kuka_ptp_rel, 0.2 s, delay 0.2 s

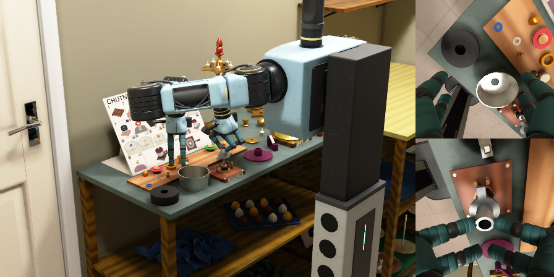R joints 73 14 -94 98 -107 95 -86, 378 -20 83, -3 -19 -98, 99 -15 0, 18, tips 19 -17 108, 19 17 109, -19 11 105, -19 -11 105. L joints 83 58 -96 120 -100 81 21, 403 200 129, 0 0 -100, 74 -68 0, 101, tips 18 59 131, 19 -59 131, -19 -59 131, -19 59 131. Torso joints 735. Base. Camera -919 1446 887, 64 -67 -36, -73 -69 -1

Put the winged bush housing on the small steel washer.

R: PTP_REL {A1 -0.47, A2 -0.05, A3 -0.49, A4 -0.40, A5 -0.53, A6 -0.61, A7 -0.12}
R: GRIP(2.9)
L: GRIP(101.7)
